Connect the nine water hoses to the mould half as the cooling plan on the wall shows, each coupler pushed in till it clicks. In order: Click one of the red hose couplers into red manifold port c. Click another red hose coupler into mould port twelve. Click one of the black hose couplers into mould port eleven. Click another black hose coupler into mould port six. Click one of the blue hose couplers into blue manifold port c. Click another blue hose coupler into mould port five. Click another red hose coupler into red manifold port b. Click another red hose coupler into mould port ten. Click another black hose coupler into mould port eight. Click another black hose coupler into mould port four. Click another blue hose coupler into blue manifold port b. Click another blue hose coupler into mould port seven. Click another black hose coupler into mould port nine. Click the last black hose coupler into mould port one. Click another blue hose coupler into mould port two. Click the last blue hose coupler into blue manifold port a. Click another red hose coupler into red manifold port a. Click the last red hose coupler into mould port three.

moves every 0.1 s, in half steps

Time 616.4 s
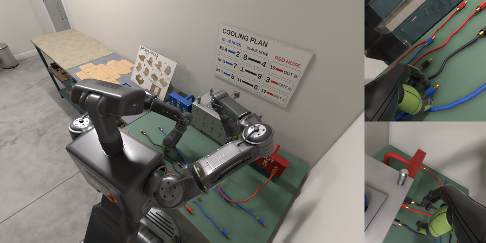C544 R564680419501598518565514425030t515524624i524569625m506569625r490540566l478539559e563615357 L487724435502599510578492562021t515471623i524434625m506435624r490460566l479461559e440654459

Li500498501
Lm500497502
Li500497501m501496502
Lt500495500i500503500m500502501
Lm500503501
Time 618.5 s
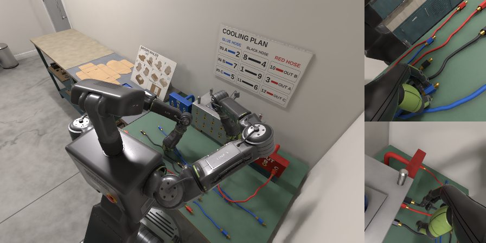C544 R564680419501598518565514425030t515524624i524569625m506569625r490540566l478539559e563615357 L487725434502599510578492562010t516465624i524438625m506443624r490460559l479460554e440654458

Lt503473488i498514495m499513494l500499498
hold
hold
Lr499499499l500499499
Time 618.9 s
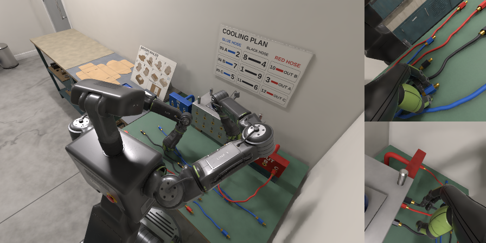C544 R564680419501598518565514425030t515524624i524569625m506569625r490540566l478539559e563615357 L487725434502599510578492562010t516466624i524439625m506443624r490459557l478459552e440654458

R494498499 L500502503
R480496497500506500500 L499490508500502500500
R462494495500512500500e488486514 L500474517500504500500t503472488r500498499
R445494492499522498500e477474523 L501462536500510497500
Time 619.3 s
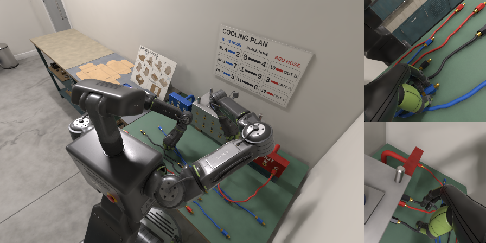C544 R561680418501598518561514422030t515524624i524569625m506569625r490540566l478539559e562614358 L488722436502599510579493561010t516466624i524439625m506443624r490458556l478458551e440653459

R436496489497532500500e476480529 L501460558500516497500
R436498489498536501500 L501470582500522500500
R444502490498536501500 L502482597501524502500
R453504492497538502500 L492488601501522502500
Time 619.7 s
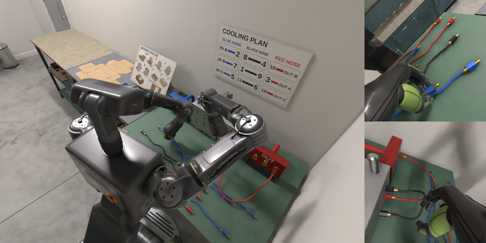C544 R550679416506598517543513411030t515524624i524569625m506569625r490540566l478539559e558611364 L489717450503599510586492550010t516466624i524439625m506443624r490457556l478458551e440648459

R457506491497538502500 L478490601500518500500
R458506493498538501500 L457488596502510499500e475472513
R458506493498538501500 L440486589e461468518
R461510493498538501500 L431482580e455478519
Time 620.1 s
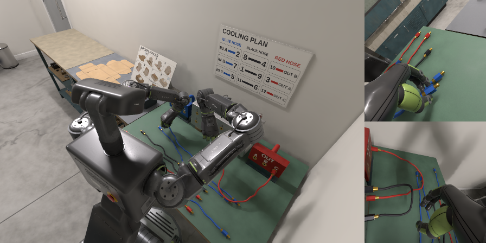C544 R541681415509599512516511402030t515524624i524569625m506569625r490540566l478539559e556612368 L483714472504599509591492541010t516466624i524439625m506443624r490457556l478458551e434643462

R464516494497536502500 L426484576500496500500
R467520494498536504500 L425480574500494500500
R468528493500538503500 L423482571500492500500
R471534493500538503500 L421482568501492502500
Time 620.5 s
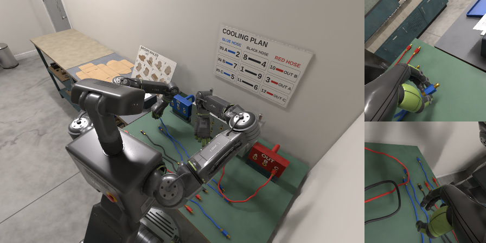C544 R533686413511599507484509402030t515524624i524569625m506569625r490540566l478539559e555615370 L465711491504599509589492544010t516466624i524439625m506443624r490457556l478458551e423641466

R474540494500538503500 L418482565501490502500
R477546494500538503500 L417480563502490499500
R478552493500536503500 L417480563502488499500
R478560493500536503500 L419480559500488500500
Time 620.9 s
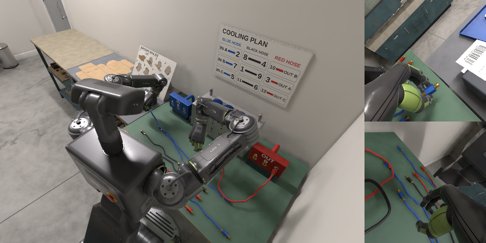C544 R527696412511599503457508410030t515524624i524569625m506569625r490540566l478539559e557621372 L447707506504599510586492551010t516466624i524439625m506443624r490457556l478458551e412639467

R481566494500538503500 L425482553501490502500
R487566495500534503500 L435484543501490502500
R489560495501528502500 L446486535501492502500
R492548496501522502500 L460488526501494502500
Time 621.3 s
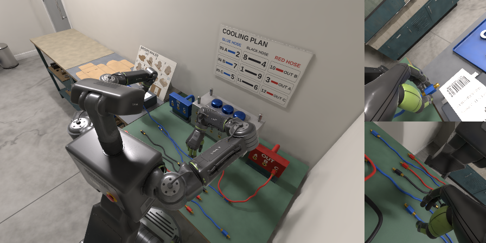C544 R523711412510599500436506423030t515524624i524569625m506569625r490540566l478539559e559630372 L433704516502599510582492557010t516466624i524439625m506443624r490457556l478458551e408639468

R495534496501516502500 L470492516500496500500
R498518497501508502500 L483494507
R500504497
L500496497503500500500
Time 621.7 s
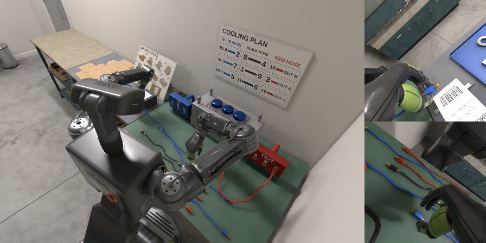C544 R523715412509600499430506429030t515524624i524569625m506569625r490540566l478539559e559633372 L429703519502600510581492559010t516466624i524439625m506443624r490457556l478458551e408640468

hold
hold
hold
hold
R502498496 L501498494
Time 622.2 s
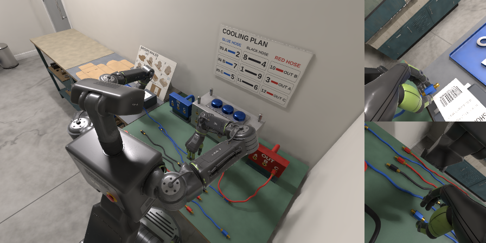C544 R523715412509600499430506428030t515524624i524569625m506569625r490540566l478539559e559633372 L429703519502599511581492559010t516466624i524439625m506443624r490457556l478458551e407639468

R504498495 L503498493
L503496493
hold
hold
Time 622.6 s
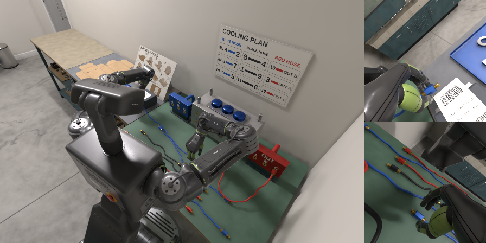C544 R523715411509600499430506428030t515524624i524569625m506569625r490540566l478539559e560633371 L429703519502599511581492559010t516466624i524439625m506443624r490457556l478458551e407639468

hold
R493504500
R485512503
R485524503
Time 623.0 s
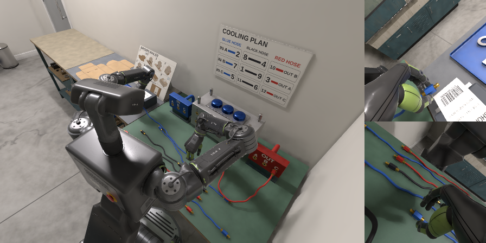C544 R521717412509600499430506428030t515524624i524569625m506569625r490540566l478539559e559634373 L429703519502599511581492559010t516466624i524439625m506443624r490457556l478458551e407639468

R493532500
R498532497
R499528496
R500522497
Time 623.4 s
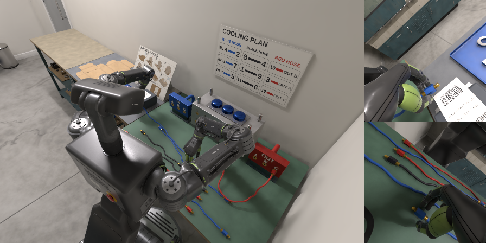C544 R520724412509600499430506428030t515524624i524569625m506569625r490540566l478539559e558638375 L429703519502599511581492559010t516466624i524439625m506443624r490457556l478458551e407639468

R500516497
hold
R502506499
hold
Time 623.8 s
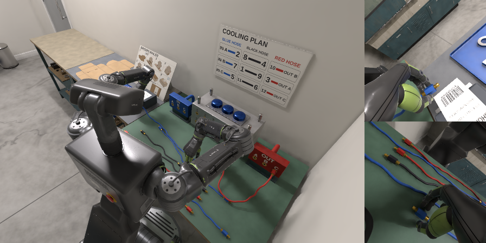C544 R520725412509600499430505428029t515524624i524569625m506568624r490540566l478539559e558639375 L429703519502599511581492559010t516466624i524439625m506443624r490457556l478458551e407639468

Rm500502502
Rt500505500i500497501m500498502
Rm500497501
Ri500496500m500497501
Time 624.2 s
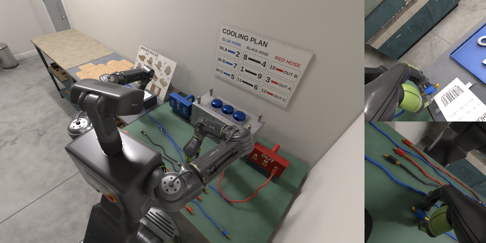C544 R520725412508600499431505428024t515528624i524567626m507566625r490540566l478539559e558639375 L429703519502599511581492559010t516466624i524439625m506443624r490457556l478458551e408639468

Rt500504500i500493499m500496500
Rt500504500m500496500
Rt500504500m500496501
Rt500499500i500496500m500497501
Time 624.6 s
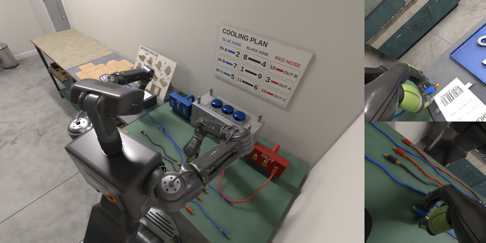C544 R520725412508600499430505428016t515531625i524562625m507562624r490540566l478539559e558639375 L429703519502599511581492559010t516466624i524439625m506443624r490457556l478458551e408639468

Ri499501500m500497501
R504506499m500496501
Rm500496501
Rm500496501
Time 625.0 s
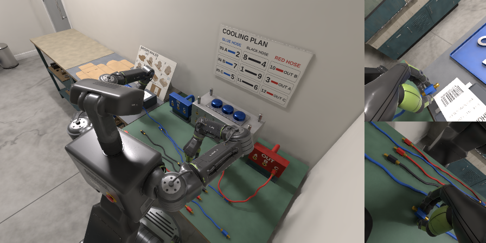C544 R520725412509600499430505428016t515528624i523562625m506558624r490540566l478539559e558639375 L429703519502599511581492559010t516466624i524439625m506443624r490457556l478458551e408639468

Rt501511497i500496499m500498499r500500499
Rt502523493i499491497m499494497r500500497l501500497
Rt503531488i498486496m499490495
Rt502528489i498488496m499489495r500500497
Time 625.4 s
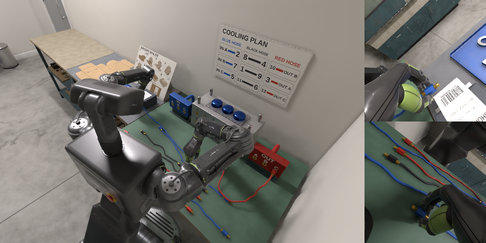C544 R520725412509600499430505428009t516534623i523560625m506557624r490540563l479539557e558639375 L429703519502599511581492559010t516466624i524439625m506443624r490457556l478458551e408639468

Rm499488494r500500497l501500498
Rt502526489i498487496m499488495l501500498
Rr500500497l500500498
Rt503527489r500501497l500500498
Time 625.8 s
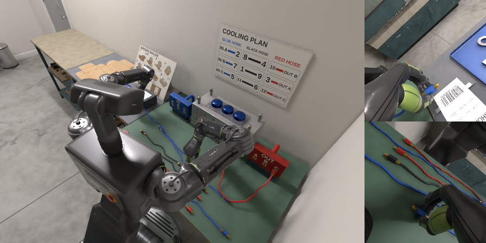C544 R520725412509600499430505428009t516534624i523560625m505557624r490540561l479539555e558639375 L429703519502599511581492559010t516466624i524439625m506443624r490457556l478458551e408639468

Ri498486495m500487494l500500498
hold
Rt503528488r500501498l500501498
hold
hold
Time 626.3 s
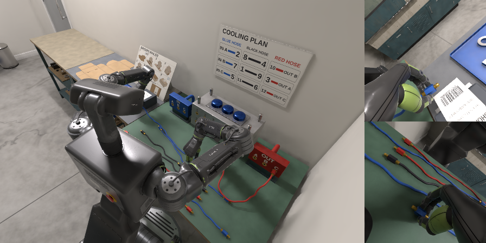C544 R520725412509600499430505428009t516534624i524560625m506556624r490541557l479540552e558639375 L429703519502599511581492559010t516466624i524439625m506443624r490457556l478458551e408639468

R503486498r500501499l500501499 L502494496
R503466498502498499500 L502488496500502500500
R500438497502494499500 L501482494500504500500
R501422494502492499500r499501499l500501500 L501476492500508497500
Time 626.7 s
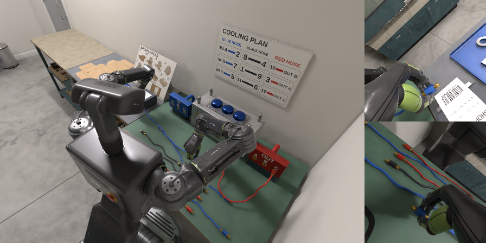C544 R521719413509600500432506427009t516534624i523560625m506557624r490542556l478541551e558635374 L430702519502599511581492557010t516466624i524439625m506443624r490457556l478458551e407638468

R504406495500488500500 L508468487500512497500
R507396495500482500500 L515460482500516497500
R512396496500474500500e491442491 L524450476502522496500
R517404496500468500500 L534442469504528495500e483456493
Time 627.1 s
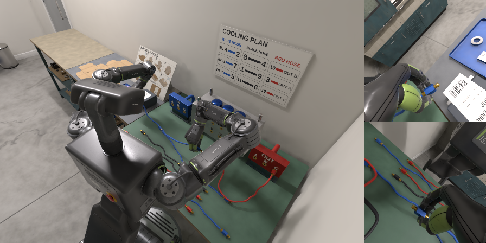C544 R523695412510600502445507417009t516534624i523560625m506557625r490543556l478542551e558623371 L434692515507599511589489544010t516466624i524439625m506443624r490457556l478458551e402633467

R519424496502464499500 L542442463503532493500e491448491
R521444495503464500500 L545448459501534494500e499454491
R521460495503464500500 L546458458500534493500e500466493
R524470496502462499500 L546470461500534493500
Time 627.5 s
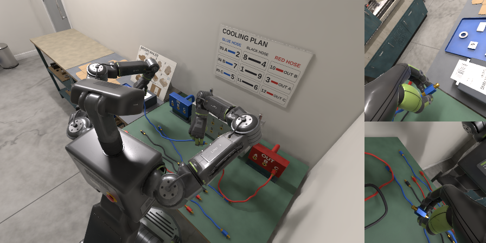C544 R527685412508599506466509406009t516534624i523560625m506557625r490543556l478542551e557616369 L442683508513599510596484524010t516466624i524439625m506443624r490457556l478458551e400623465

R522476497500462500500 L546476461500532493500
R522482497500462500500 L546482461498532494500
R522488497502464499500e497486495 L547486459498534494500
R523490494503464500500e491474494 L547490459500534493500
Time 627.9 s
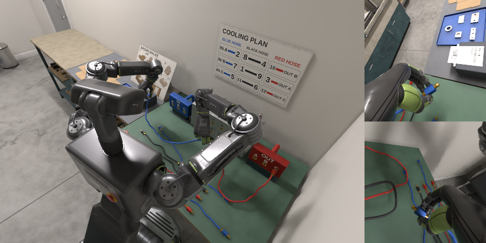C544 R532681412506599509494509401009t516534624i523560625m506557625r490543556l478542551e556614368 L453680499520598506598480499010t516466624i524439625m506443624r490457556l478458551e400620464

R523492494503462500500e494478492 L547492459500534493500
R524494496503462500500 L547494459497534492500
R524498496500464500500 L547498459497532492500
R524500496500464500500 L547502459498532494500
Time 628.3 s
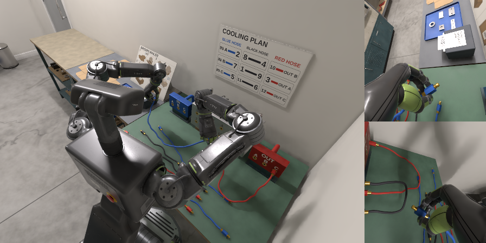C544 R537680411502599511525511404009t516534624i523560625m506557625r490543556l478542551e556611365 L464679490526597498593474472010t516466624i524439625m506443624r490457556l478458551e403619464

R523502498503462500500 L548506461498534494500
R525502497503462500500 L548512461495534493500
R524506496501464502500 L549520458495534493500
R524510496501464502500 L549530458497532495500
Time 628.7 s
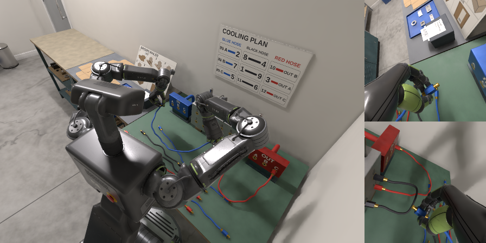C544 R542682411497599513550513415009t516534624i523560625m506557625r490543556l478542551e559612362 L475683481528595489582470451010t516466624i524439625m506443624r490457556l478458551e407620464

R522514497501464502500 L550544460497532495500e536514502
R522516497500468500500 L548554461497530495500
R519518496500474500500 L539554468497524495500
R513516498501482502500 L527550476498516497500
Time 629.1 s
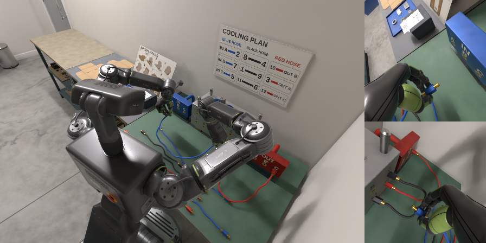C544 R547686411493599512568513428009t516534624i523560625m506557625r490543556l478542551e562614358 L485694474528594481569467436010t516466624i524439625m506443624r490457556l478458551e414624465

R506512498500488500500 L516540484499510498500
R503508498500494500500 L510528490499506498500
R502504499 L504514495
hold
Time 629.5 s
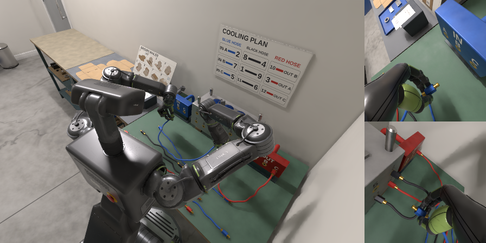C544 R548687411493599512571514431009t516534624i523560625m506557625r490543556l478542551e563615357 L487700472528594479567466434010t516466624i524439625m506443624r490457556l478458551e417628465

hold
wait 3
R496498498 L497498500
hold
R497498500500498500500 L497498500
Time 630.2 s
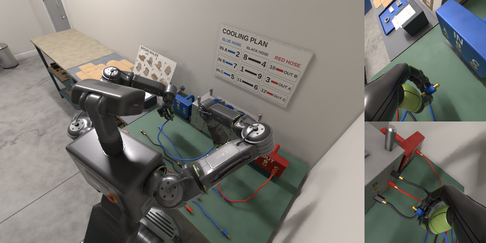C544 R547688411493599512571514430009t516534624i523560625m506557625r490543556l478542551e563615358 L487700472528594479567466434010t516466624i524439625m506443624r490457556l478458551e416628465

hold
hold
R509502509 L509502509500502500500
R518506519500498500500e496502512 L520506518502506499500
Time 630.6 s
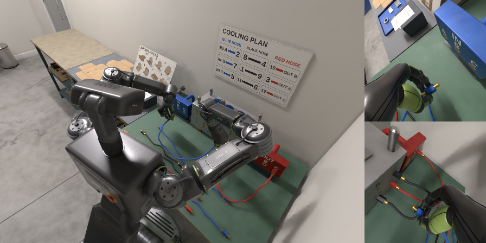C544 R548688412493599512571514431009t516534624i523560625m506557625r490543556l478542551e563615358 L487700473528594479567466434010t516466624i524439625m506443624r490457556l478458551e417628465

R528510527498496501500 L528510527502508499500
R532512531498494501500 L532512531502508499500
R533514533498494501500 L535512532502508499500
R534510535498496501500 L536510534503508498500
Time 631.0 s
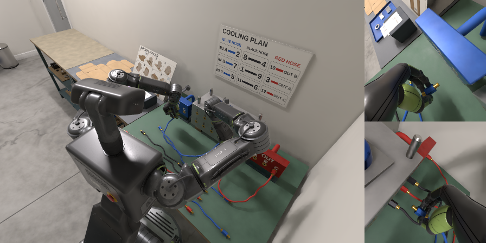C544 R556691420491599510574514434009t516534624i523560625m506557625r490543556l478542551e562618362 L496704480527594478562466429010t516466624i524439625m506443624r490457556l478458551e423631465

R532506531 L532506531
R527504528 L527502528
R523500523 L523500523
R519498521 L519498521
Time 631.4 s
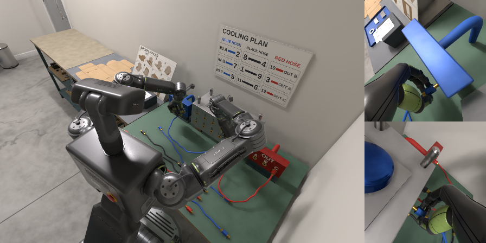C544 R562692426490599509574514434009t516534624i523560625m506557625r490543556l478542551e560620366 L502705487527594478561466428010t516466624i524439625m506443624r490457556l478458551e430633463

R513498515 L513498515
R510496510 L510498510
hold
hold
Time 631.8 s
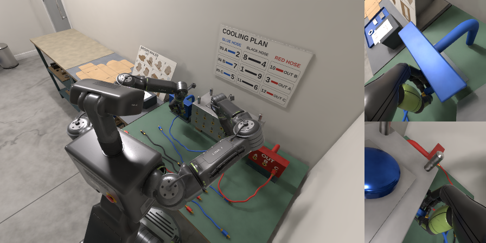C544 R563692428490599510574514434009t516534624i523560625m506557625r490543556l478542551e559621367 L503705488527594478561466428010t515466624i524439625m505443625r490457556l478458551e433635462

hold
hold
R502498503 L493496493
L482496481
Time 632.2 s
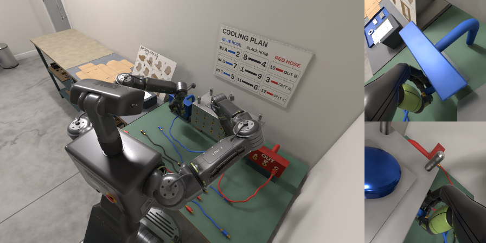C544 R563693428490599509574513434009t515534624i523560625m506557625r490543556l478542551e559621368 L502704487527594479561466428009t515466624i524439625m506443625r490457556l478458551e432634462

L476498476
L478498479
L486498488
hold
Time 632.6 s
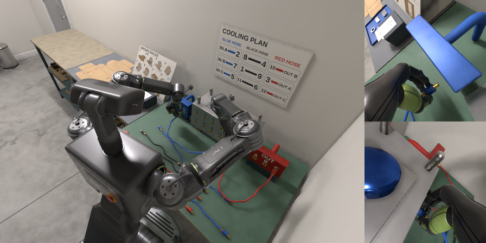C544 R563693428490599509574513434009t515534624i523560625m506557625r490543556l478542551e559621368 L499705484527594479561466428010t515466624i524439625m506443625r490457556l478458551e428633464

hold
hold
hold
L505500507498500501500
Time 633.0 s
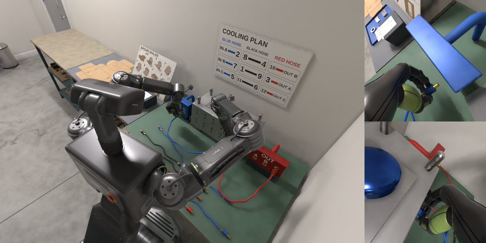C544 R563693428490599509574513434009t515534624i523560625m506557625r490543556l478542551e559621368 L499705484527594479561466428010t515466624i524439625m506443625r490457556l478458551e428633464

L512502514498498504500
L517502517498498504500
L518500519497500502500
L516500516
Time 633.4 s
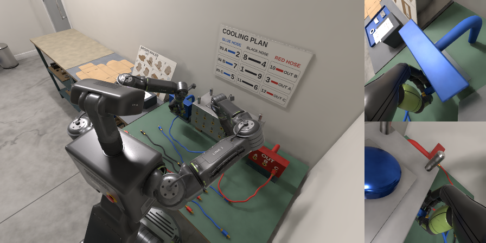C544 R563693428490599509574513434009t515534624i523560625m506557625r490543556l478542551e559621368 L503705488525594477562466429009t515466624i524439625m506443625r490457556l478458551e433635462

L510498510
L505498504
L501498502
hold
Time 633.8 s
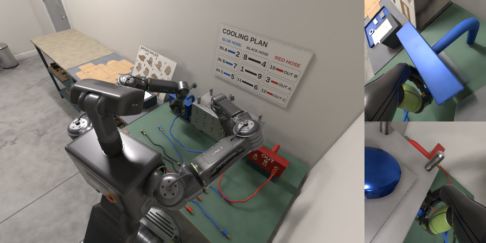C544 R563693428490599509574513434009t515534624i523560625m506557625r490543556l478542551e559621368 L504705489525594477562466430010t515466624i524439625m506443625r490457556l478458551e435636461

hold
R505496507502502499500 L505498504500498500500
R508496511503506500500 L509498506500494500500
R510494515503506500500 L510498508498494501500
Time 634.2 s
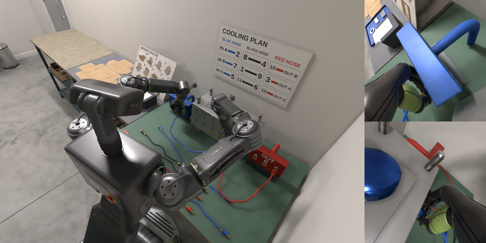C544 R564693428490599510572514432009t514534624i523560625m506557625r490543556l478542551e559622368 L504705489525594477564466431010t515466624i524439625m506443625r490457556l478458551e436636461

R513494518502506499500 L511498509498494501500
R514494520 L512496511
R515492521503504498500 L515496511502496499500
R516492523 L516498513502496499500
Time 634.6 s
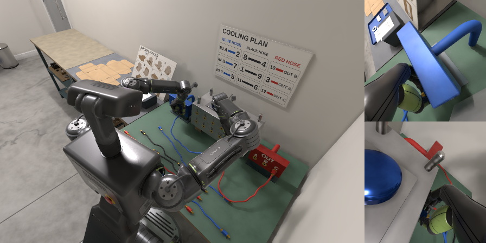C544 R564693428490599509569513429009t512536623i523560625m505559626r490543556l478542551e558623370 L505705489525594477567466434009t514465624i524439625m505443625r490457556l478458551e439637459

R520492525505502497500 L516498516502496499500
R521492527507502495500 L519496516503496498500
R521490527507502495500 L519496516502496496500
R520488525507502495500t507525489i498484494m500481490 L516498516502498496500
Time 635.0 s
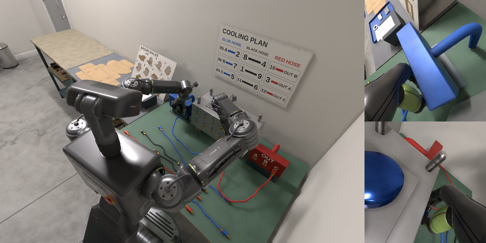C544 R565694429491599509568513428008t510538622i523561625m505563628r490543556l478542551e558624371 L506705491526594478569466436009t513465623i524439625m505442625r490457556l478458551e441638458

R516486523 L512496511
R509484516507498495500 L506496505504502495500
R504484509507496495500 L500496500505504494500
R502484506508496494500 L497496500505504494500
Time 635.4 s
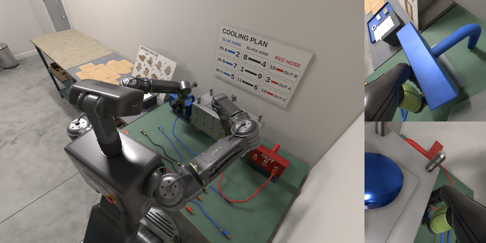C544 R565694429492599511569514429008t509539622i524561625m504564628r490543556l478542551e559623370 L506705490528594480567466434009t514465623i524439625m505442625r490457556l478458551e439637460

R501486504508494494500 L496496498
hold
hold
hold
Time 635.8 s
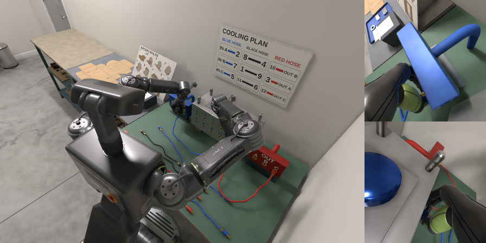C544 R565694429493599513570514430008t509538622i524561625m504563628r490543556l478542551e560622368 L506706490528594481567466433009t514465624i524439625m506442625r490457556l478458551e437636461

hold
R497498500500500500500
hold
hold
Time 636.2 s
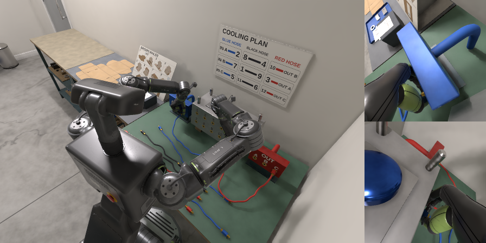C544 R565694429493599512570514430008t511538623i525560625m505562627r490543556l478542551e560622368 L506706490528594480566466433009t514465624i524439625m506442625r490457556l478458551e436636461

L497496500502500499500
hold
R499498498
hold
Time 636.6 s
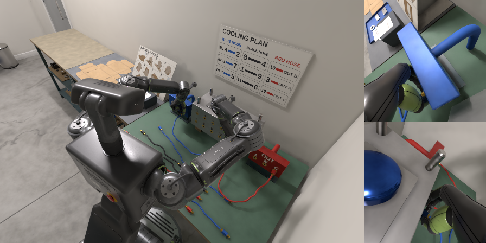C544 R565694429493599513570514430008t511537623i525560625m505562627r490543556l478542551e560622368 L506705490529594481566466433009t514465624i524439625m506442625r490457556l478458551e436636461

hold
hold
Rm500481491
Rt506520492i497488496m500483492r500500501l501499501
Rt505506498i498497499m501494496r501497503l501498503
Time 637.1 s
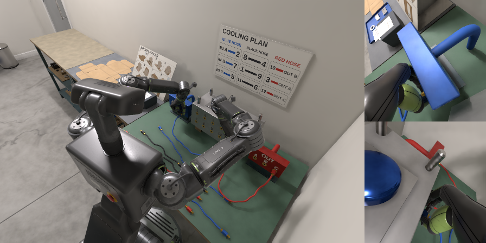C544 R565694429493599513570514430009t512537623i524560625m505562627r490543556l478541551e560622368 L506705490529594481566466433009t514465624i524439625m506442625r490457556l478458551e436636461

Rt504493501i500505500m501504498r500498505l500499505
Rt503490501i500507500m501506498r500498508l501498507
Rt502489502i500507500m501506499
Rt501493501i499504500
